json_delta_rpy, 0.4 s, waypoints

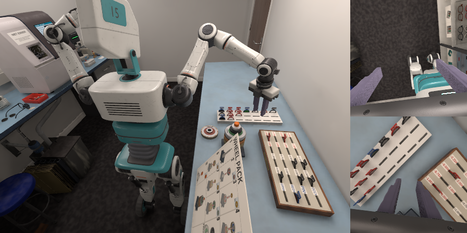R 180 -622 144, 12 -10 -99, -78 -63 -3, 36. L 335 163 433, 0 0 -100, 0 -100 0, 128. Base. Camera -566 -377 700, 75 22 -62, 20 -97 -11

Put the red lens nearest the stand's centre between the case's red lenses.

{"right": {"position": {"x": 59.1, "y": 41.5, "z": -9.4}, "rotation": {"roll": -1.3, "pitch": -0.3, "yaw": 26.6}}, "left": {"position": {"x": 0.1, "y": -0.1, "z": 0.0}}, "base": {"forward": -0.1, "left": -0.1, "turn_left": 0.0}}
